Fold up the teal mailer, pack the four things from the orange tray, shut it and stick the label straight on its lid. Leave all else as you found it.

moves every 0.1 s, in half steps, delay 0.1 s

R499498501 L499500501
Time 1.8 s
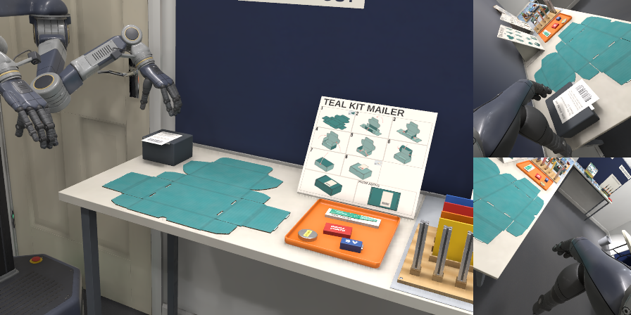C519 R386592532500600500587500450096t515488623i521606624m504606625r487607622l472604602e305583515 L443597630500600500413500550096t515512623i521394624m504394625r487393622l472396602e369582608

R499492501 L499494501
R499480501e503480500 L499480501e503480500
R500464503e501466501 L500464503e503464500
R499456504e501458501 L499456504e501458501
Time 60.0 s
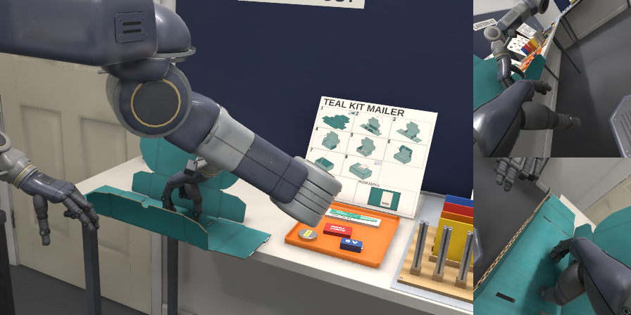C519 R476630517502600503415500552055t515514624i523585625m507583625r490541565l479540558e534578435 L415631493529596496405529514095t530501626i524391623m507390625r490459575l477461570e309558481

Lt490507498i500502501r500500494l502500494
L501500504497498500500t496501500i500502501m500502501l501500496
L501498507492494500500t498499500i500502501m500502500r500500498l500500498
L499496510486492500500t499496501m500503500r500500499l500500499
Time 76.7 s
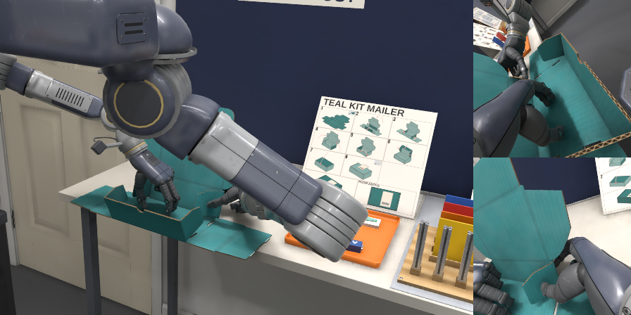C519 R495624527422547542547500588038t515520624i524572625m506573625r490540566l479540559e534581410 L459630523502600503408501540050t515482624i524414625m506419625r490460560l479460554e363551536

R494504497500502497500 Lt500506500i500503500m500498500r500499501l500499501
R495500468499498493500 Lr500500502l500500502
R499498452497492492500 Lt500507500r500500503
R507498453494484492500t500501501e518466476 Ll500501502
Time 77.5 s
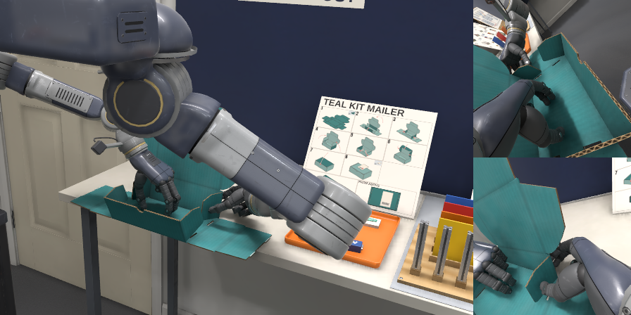C519 R497625518419553525529500596037t516521624i524573625m506573625r490540566l479540559e538575407 L459630523502600503408501540053t515484624i524413624m506418625r491459563l479461557e362551536

R503498497499478496500i500498500
R501498501501490499500
R503500506500496500500
R504500507i500498500
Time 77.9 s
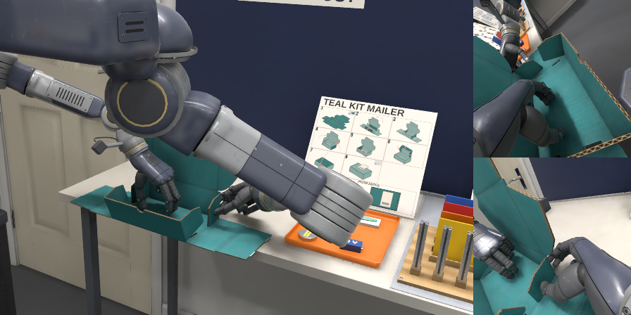C519 R498624516418556510512500599036t515522624i524573626m506573625r490540566l479540559e539573412 L459630523502600503408500540053t515484624i524413624m506418625r491459564l479460558e363551536

R501500507
R500500506
Ri500501500
hold
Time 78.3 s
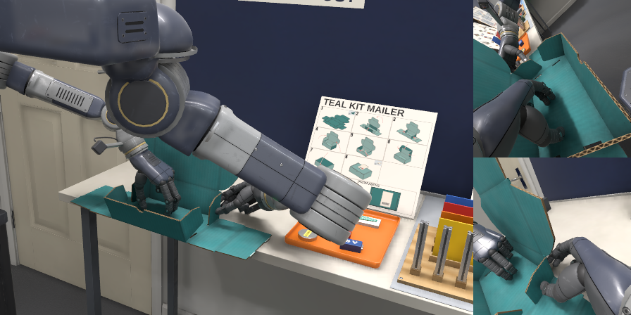C519 R499624518418556509511500599035t515522624i524571626m506573625r490540566l479540559e539573414 L459630523502600503408500540053t515484624i524413624m506418625r491459564l479460558e363551536

hold
hold
hold
R497502500
hold
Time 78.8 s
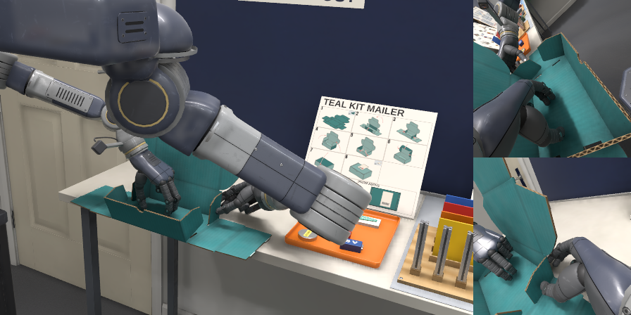C519 R499624518418556510512500599036t515522624i524573626m506573625r490540566l479540559e539573414 L459630523502600503408500540053t515484624i524413624m506418625r491459564l479460558e363551536

hold
R500500503
R501500504
R511496500500496494500
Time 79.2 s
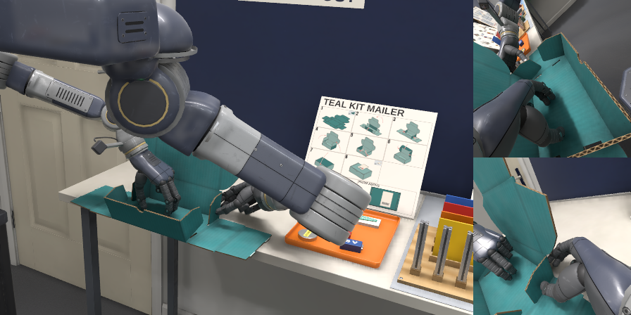C519 R499625518418556510512500599036t515522624i524573626m506573625r490540566l479540559e539574414 L459630523502600503408500540053t515484624i524413624m506418625r491459564l479460558e363551536

R523492494500494489500
R528492491500494486500e517470503
R527492490498494487500
R517496494499496493500
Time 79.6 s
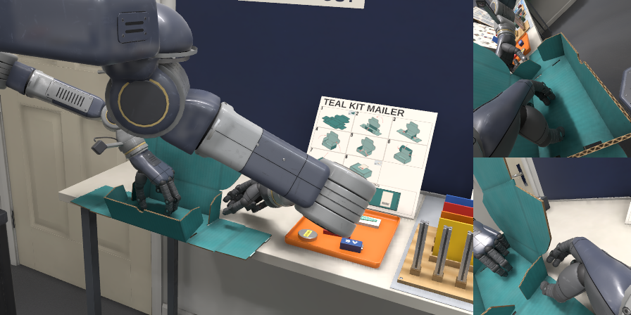C519 R504624517421561507508500600036t515522624i524573626m506573625r490540566l479540559e541570414 L459630523502600503408500540053t515484624i524413624m506418625r491459564l479460558e363551536

R504498499500498497500
hold
R497500500
R497500497500500497500t500499500
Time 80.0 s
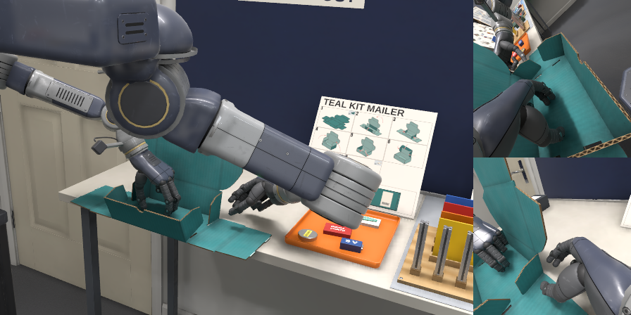C519 R506623516423564505506500600036t515522624i524573626m506573625r490540566l479540559e542567414 L459630523502600503408500540053t515484624i524413624m506418625r491459564l479460558e363551536

R494498480506498491500
R488496461511496486500t500499500i500501500m500501500
R482494441517494480500
R479494427522492474500t500498500i500502500m500502500e485494412
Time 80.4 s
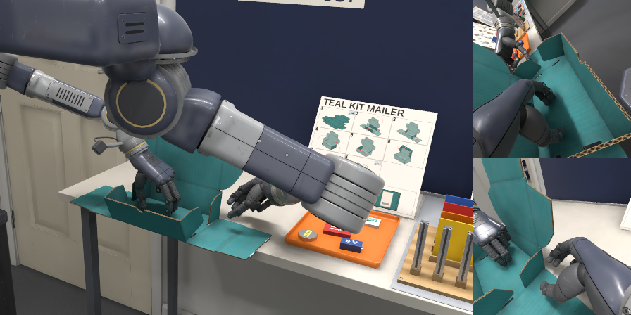C519 R505623511427568507505495600037t515521624i524573626m506573625r490540566l479540559e542567408 L459630523502600503408500540053t515484624i524413624m506418625r491459564l479460558e363551536

R479494421524492473500i500501500
R479494421524492473500t500498500i500501500m500502500
R479496424521490473500m500501500
R479498424521490473500t500498500i500502500m500501500e445500410
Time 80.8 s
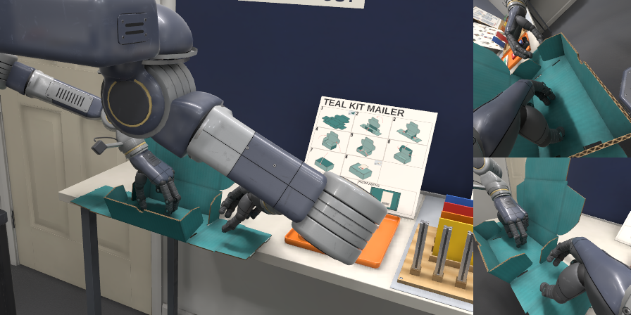C519 R501622492445581518495475597041t515519624i524575626m506575625r490540566l479540559e532567382 L459630523502600503408500540053t515484624i524413624m506418625r491459564l479460558e363551536

R479500427522490474500t500499500e434502410
R477500432524490476500t500499500m500501500e447482426
R471502447525490477500e485448455
R467506462527488478500t500499500i500501500m500501500e513436481
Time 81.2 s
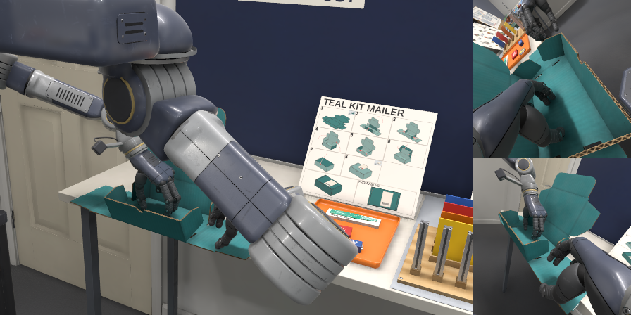C519 R497622478458587528483463591043t515518624i524576626m506576625r490540566l479540559e522566368 L459630523502600503408500540053t515484624i524413624m506418625r491459564l479460558e363551536

R463510475525486480500e516456496
R459510485527486481500t500499500m500501500e508482500
R455508495525486483500e504502504
R452508506522488486500e500520508
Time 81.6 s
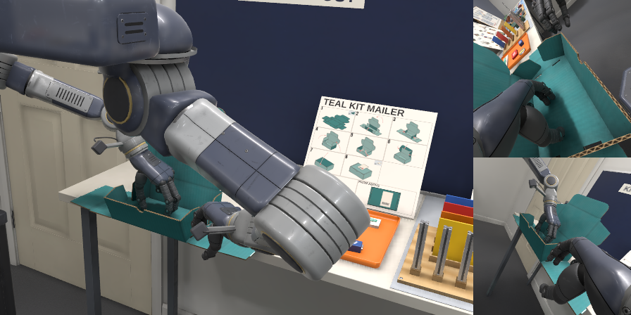C519 R488624472469585544467448578045t515517624i524577626m506577625r490540566l479540559e524557365 L459630523502600503408500540053t515484624i524413624m506418625r491459564l479460558e363551536

R456506522515492490500e496536513
R465504536507496496500e500542520
R484502543e507536527
R503504540e510526527
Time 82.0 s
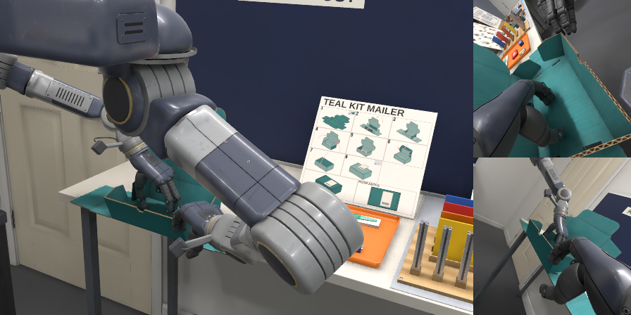C519 R481625477472582550460442571044t515517624i524577626m506575625r490540566l479540559e524563368 L459630523502600503408500540053t515485624i524415624m506418625r491459564l479460558e363551536

R505508527m501504501e507518518
R496508510e503510508
R491508497m501504502e497502497
R491506489
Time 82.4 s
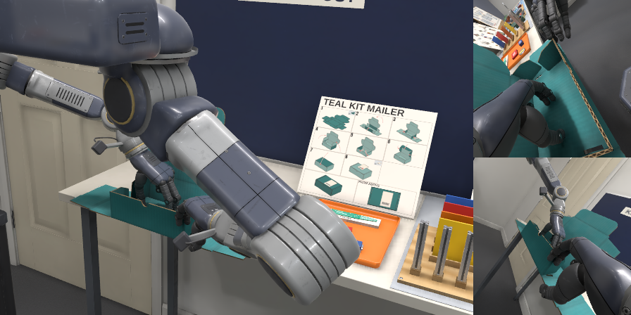C519 R482624481472581552461441571045t515517624i524577626m505576624r490540566l479540559e522567369 L459630523502600503408500540054t514487624i524417624m506418625r491459564l479460558e363551536

R503506475m502503502e503476489
R518504464t500497500i500502500m502504501e515454490
R538500467496500499500m501502499e515450490
R548500477496500501500t500497500i500503500m499501499e511462494
